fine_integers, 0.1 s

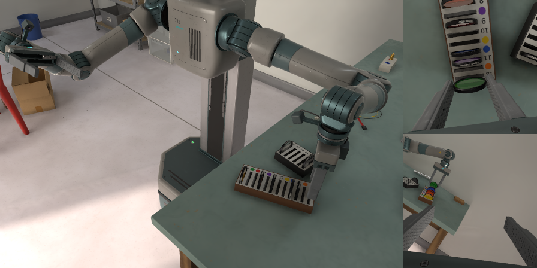R 656 11 281, -13 99 -7, 91 14 40, 128. L 329 692 73, 0 0 -100, -93 -37 0, 59. Camera 949 868 691, -57 -55 -62, -70 72 1
65592,1088,28148,-9131,-16018,-13718,12800,32890,69207,7283,26023,-17573,38,5883

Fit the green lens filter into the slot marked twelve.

65587,1104,28149,-9120,-16016,-13732,12800,32911,69228,6490,26026,-17577,52,4896
